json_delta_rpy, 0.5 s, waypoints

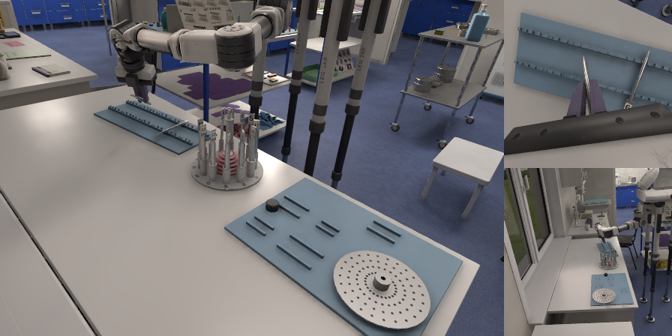R 594 -229 103, -25 -19 -95, -59 81 0, 9. Base. Camera 1138 751 529, -64 -56 -53, -69 72 7

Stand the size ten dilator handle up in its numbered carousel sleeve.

{"arm": {"position": {"x": -9.5, "y": 136.8, "z": 30.4}, "rotation": {"roll": 17.7, "pitch": -22.7, "yaw": 21.8}, "grip": 0.00}, "base": {"forward": 0.1, "left": -0.2, "turn_left": 0.0}}
